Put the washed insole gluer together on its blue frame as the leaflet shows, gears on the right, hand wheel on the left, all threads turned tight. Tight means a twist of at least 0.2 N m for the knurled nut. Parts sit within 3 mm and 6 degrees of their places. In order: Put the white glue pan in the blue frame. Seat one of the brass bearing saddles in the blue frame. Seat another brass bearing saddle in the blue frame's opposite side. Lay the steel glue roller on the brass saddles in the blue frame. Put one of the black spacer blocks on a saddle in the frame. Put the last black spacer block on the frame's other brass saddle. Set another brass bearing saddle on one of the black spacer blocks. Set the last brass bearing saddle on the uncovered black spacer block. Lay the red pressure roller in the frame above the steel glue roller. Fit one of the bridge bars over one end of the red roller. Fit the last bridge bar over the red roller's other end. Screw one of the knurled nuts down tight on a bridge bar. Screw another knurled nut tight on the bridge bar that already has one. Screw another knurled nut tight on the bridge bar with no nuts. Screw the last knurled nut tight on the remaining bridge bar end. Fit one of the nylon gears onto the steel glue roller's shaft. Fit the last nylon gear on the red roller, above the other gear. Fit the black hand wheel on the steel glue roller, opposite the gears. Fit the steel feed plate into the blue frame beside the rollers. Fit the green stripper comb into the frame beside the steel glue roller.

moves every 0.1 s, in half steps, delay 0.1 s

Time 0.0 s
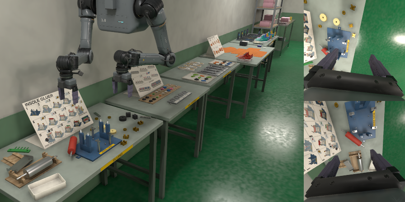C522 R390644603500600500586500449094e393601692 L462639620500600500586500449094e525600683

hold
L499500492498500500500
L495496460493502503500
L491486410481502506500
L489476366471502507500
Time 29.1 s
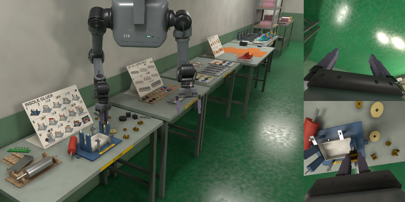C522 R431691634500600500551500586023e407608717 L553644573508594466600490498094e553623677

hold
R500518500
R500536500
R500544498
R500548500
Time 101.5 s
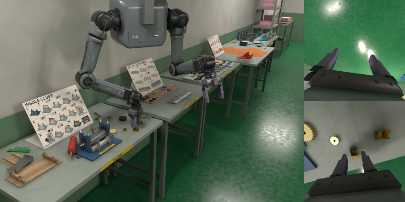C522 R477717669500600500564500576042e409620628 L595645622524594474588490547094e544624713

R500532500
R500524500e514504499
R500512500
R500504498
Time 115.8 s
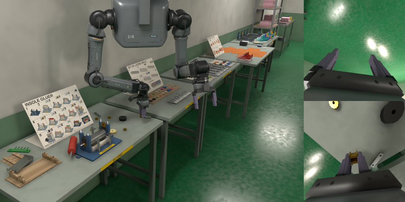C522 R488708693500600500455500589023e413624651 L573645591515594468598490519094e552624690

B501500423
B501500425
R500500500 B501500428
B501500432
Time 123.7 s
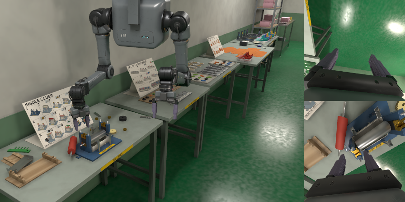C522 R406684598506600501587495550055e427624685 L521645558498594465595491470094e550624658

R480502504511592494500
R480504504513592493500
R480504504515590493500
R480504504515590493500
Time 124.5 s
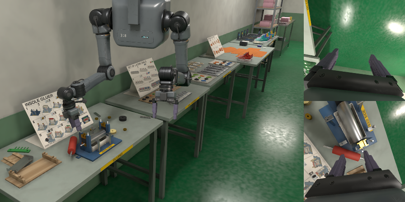C522 R397686600521598504553492415055e428624675 L521645558498594465595490470094e550624658

R480506504524588496500
R480508504526588495500
R480510504528588495500
R480510504530588496500
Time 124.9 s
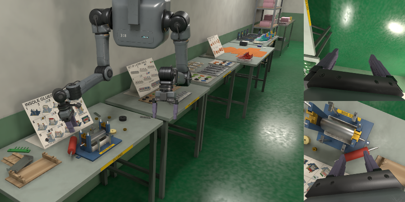C522 R392687601528596505487509401055e424623669 L521645558498594465595490470094e550624658

R480512504530586496500
R480516504532584496500
R480522504532582498500
R482526501530572498500
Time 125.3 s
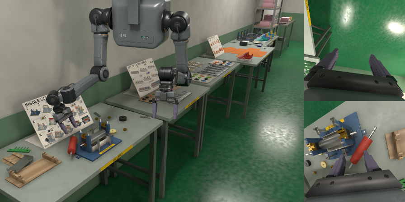C522 R388691602536593507430531436055e419621662 L521645558498594465595490470094e550624658

R486532503526560499500
R488548502520546500500
R492560501514532499500
R498556500508516500500
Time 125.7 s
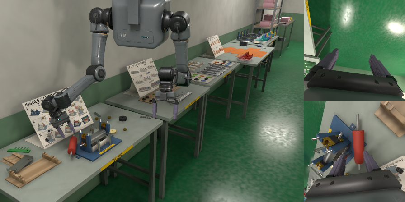C522 R385700602540591508411540477055e417617650 L521645558498594465595490470094e550624658

R500542498502504502500
R500524500
R500508500
hold
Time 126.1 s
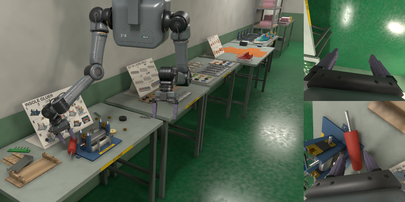C522 R385708602540591508411541482055e417615647 L521645558498594465595490470094e550624658

hold
R498472500
R498440500
R496418501500502500500
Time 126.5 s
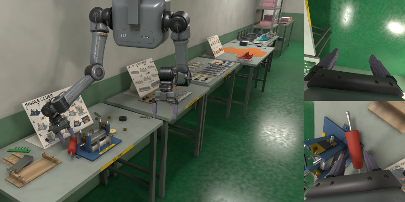C522 R385703602540592508410540482055e417616648 L521645558498594465595490470094e550624658

R498408500
R502422502e465518562
R504446501e480512544
R504474501e492506520
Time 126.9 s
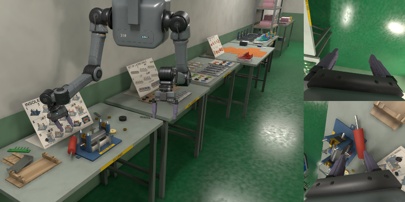C522 R385685602539592507410540483055e411621662 L521645558498594465595491470094e550624658

hold
R500498500
hold
B499500500
B491502501
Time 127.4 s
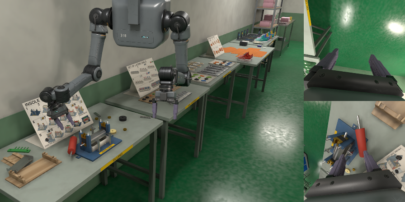C522 R385684602540591507410540483055e410621663 L521645558498594465595491470094e550624658

B476506502
B463509503
B459510503
B464509502
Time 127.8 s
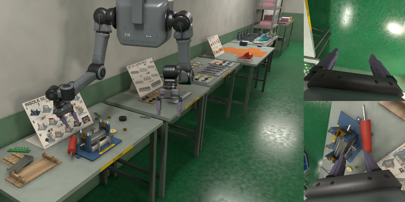C522 R393684614540591508410541482055e417621675 L529645571499594465595490471094e557624671

B477506501
hold
hold
hold
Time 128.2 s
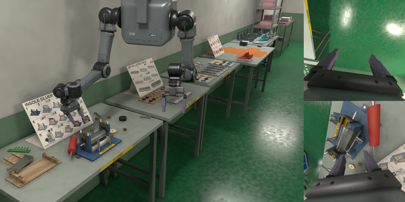C522 R396684619540591508410540482055e421621681 L533645576499594465595490471094e561624677

hold
hold
hold
R494492489498500502500
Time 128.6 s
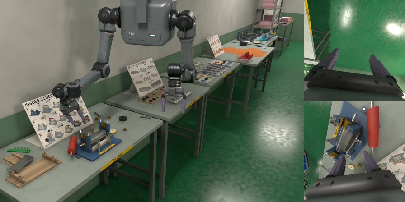C522 R396684619540591508410540482055e420621680 L532645576499594465595490471094e560624676

R485486474500500508500
R468500447497500517500
R456520427496502521500
R463534434495502519500
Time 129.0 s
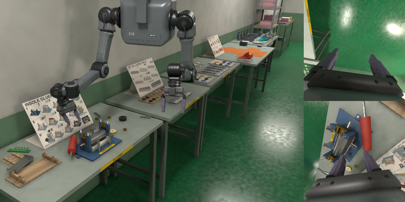C522 R389684608530595506407530482055e420617670 L532645576499594465595490471094e560624676

R476546458497500515500
R489572484
R497590496
R502578500
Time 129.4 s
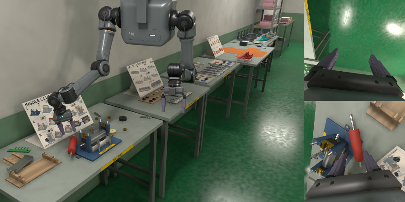C522 R386699603524597505405525482055e424611657 L532645576499594465595490471094e560624676

R504554499
R502530500
hold
R500502500
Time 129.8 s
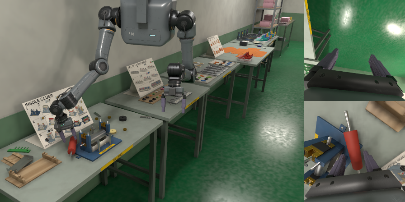C522 R386706602524597505405524481055e422609655 L532645576499594465595490471094e560624676

hold
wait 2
R504518501
R509534502
R509536502
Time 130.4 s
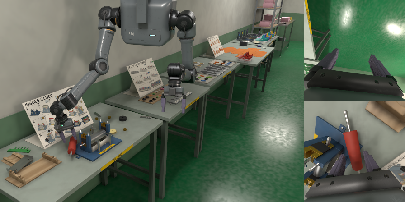C522 R386708603524597505405524481055e422609655 L532645576499594465595490471094e560624676

R508532500500498500500
R506530501
R504526501
R504514501
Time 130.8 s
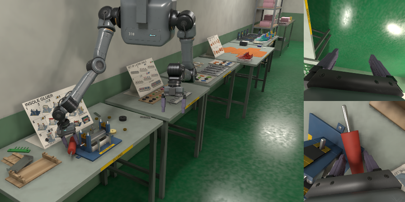C522 R388717603524597505405524481055e417607653 L532645576499594465595490471094e560624676

hold
hold
R498500500500500500475
hold
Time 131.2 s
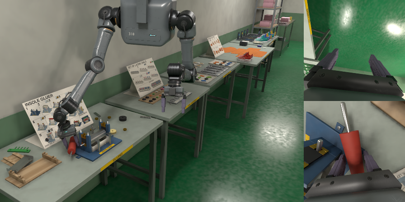C522 R389718603524597505405524481055e417607653 L532645576499594465595490471094e560624676

hold
hold
hold
hold
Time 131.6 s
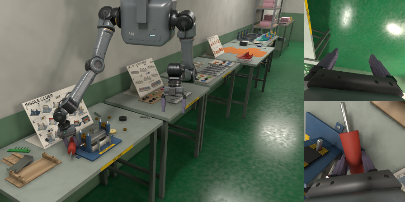C522 R389718603524597505405524481043e417607653 L532645576499594465595490471094e560624676

hold
hold
R496482499
R489464498
R489452494
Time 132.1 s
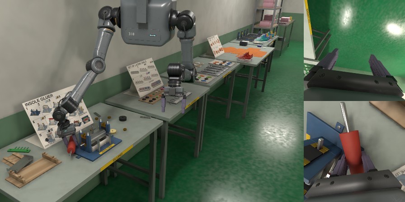C522 R388715603524597505405524481043e418607653 L533645576499594465595490471094e560624676

R489446496
R491438498e522514518
R496428499
R498414500
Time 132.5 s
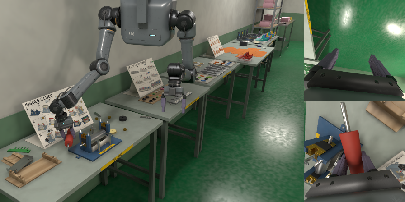C522 R386700603523597505405524481043e424611657 L533645576499594465595490471094e560624676

R500404498
R506418501498488500500
R513440506494472501500
R527462511488448502500
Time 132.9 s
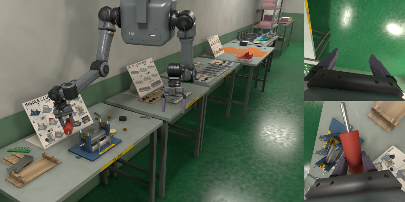C522 R388683603522597504407522470043e421616666 L532645576499594465595491471094e560624676

R536474516484426503500
R542484519482416503500
R542490519482414503500
R544492516485412505500
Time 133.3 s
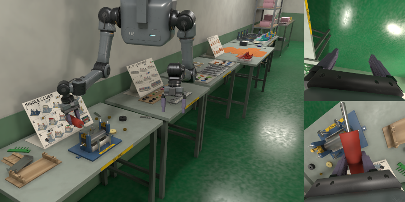C522 R397679607516599503442512420043e423621680 L532645576499594465595491471094e560624676

R544494516485412507500
R542496517487412507500
R544498516489412506500
R544500516491412506500
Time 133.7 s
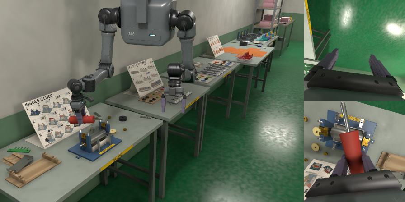C522 R406678610509600502507501400043e427624692 L532645576499594465595491471094e560624676

R542502519493412505500
R542504517493412507500
R541510515493416507500
R535518514497428505500
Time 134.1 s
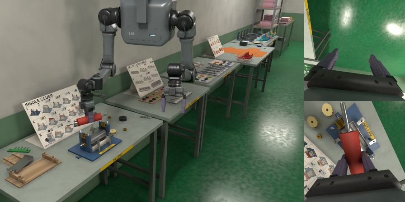C522 R416680614502600500568499427043e429624701 L532645576499594465595491471094e560624676

R527526511499446504500
R515532505498468502500
R505534503500486500500
R500520500
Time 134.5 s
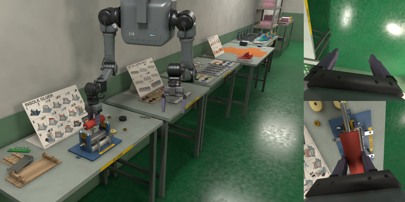C522 R420687616500600500586500449043e431625704 L533645576499594465595490471094e560624676

R500506498
hold
R500498500
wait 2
R500504500498498502500
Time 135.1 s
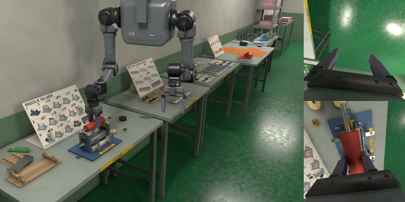C522 R420688616500600500586500449043e432625704 L533645576499594465595490471094e560624676

R502512498
R502514500498500500500
R500514498
R500514500
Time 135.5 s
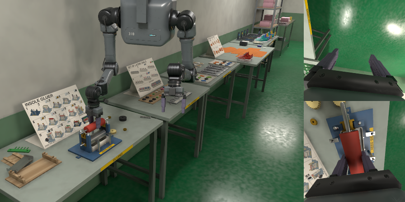C522 R420691615500600499586500450043e433624704 L532645576499594465595490471094e560624676

R500514500
R500516500
R500516500
R500514498
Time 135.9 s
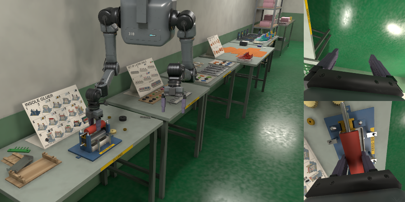C522 R420695616500600499586500449043e434624703 L532645576499594465595490471094e560624676

R500512498
R500506498
hold
hold
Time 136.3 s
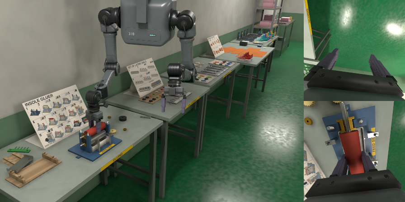C522 R420697615500600500586500449043e435624702 L532645576499594465595490471094e560624676

R500498500500500500500
hold
hold
hold
R500500500500500500511
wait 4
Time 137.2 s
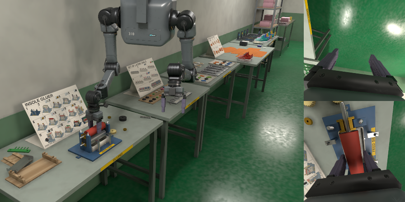C522 R420697615500600500586500449054e435624702 L532645576499594465595490471094e560624676

R500500500
R500498500
R500480498
R498454498498500500540
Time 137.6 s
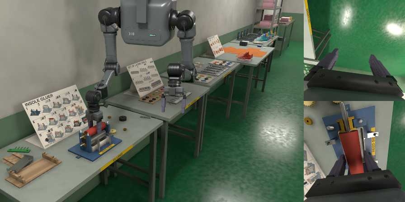C522 R420695615500600500586500449054e434624703 L533645576499594465595490471094e560624676

R498438500
R503434506
R514450520502498500500
R527472538502494500500
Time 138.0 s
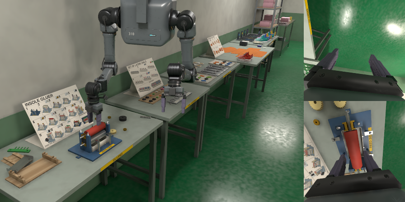C522 R421683616500600498586500450056e431624705 L532645576499594465595491471094e560624676

R542492563500492500500
R552506580500490500500
R557516589502490500500
R559520587500490500500
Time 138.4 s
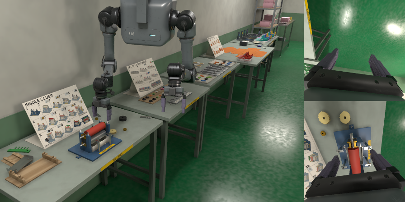C522 R432682633499600499590500456094e427622723 L532645576499594465595491471094e560624676

R559522589500490500500
R559524589502490500500
R559524587502490500500
R559524587500490498500
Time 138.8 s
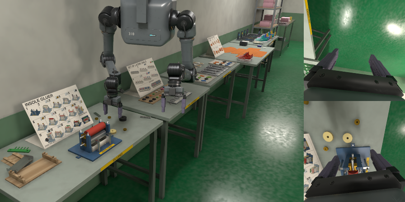C522 R444687650499600500593501462094e423618734 L532645576499594465595491471094e560624676

R557526589500490498500
R559526587500490500500
R559526585500490500500
R557526585500490500500
